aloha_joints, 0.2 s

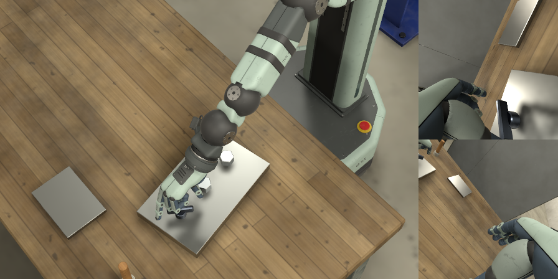R joints 156 22 69 104 74 -23 -11, 456 -92 303, 0 0 -100, 100 0 0, 81, tips 13 -10 103, 18 89 104, 3 90 105, -11 90 102. L joints 117 0 -18 57 -13 -14 -5, 730 288 67, 13 19 -97, -99 13 -10, 60, tips 13 10 103, 13 -89 104, 5 -37 62, -8 -34 55. Torso joints 671. Camera 1050 820 1353, -31 -41 -86, -76 65 -3
[2.036, 0.007, -0.309, 0.996, -0.230, -0.250, -0.079, 0.75, 0.013, 0.010, 0.103, 0.013, -0.089, 0.104, 0.005, -0.037, 0.062, -0.008, -0.034, 0.055, 2.720, 0.390, 1.200, 1.807, 1.299, -0.409, -0.185, 1.00, 0.013, -0.010, 0.103, 0.018, 0.089, 0.104, 0.003, 0.090, 0.105, -0.011, 0.090, 0.102, 0.671]

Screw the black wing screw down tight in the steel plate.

[2.133, -0.003, -0.310, 1.074, -0.233, -0.285, -0.064, 0.76, 0.013, 0.011, 0.103, 0.013, -0.089, 0.103, 0.005, -0.037, 0.063, -0.008, -0.034, 0.055, 2.721, 0.391, 1.201, 1.810, 1.299, -0.409, -0.183, 1.00, 0.013, -0.010, 0.103, 0.018, 0.089, 0.104, 0.003, 0.090, 0.105, -0.011, 0.090, 0.102, 0.671]
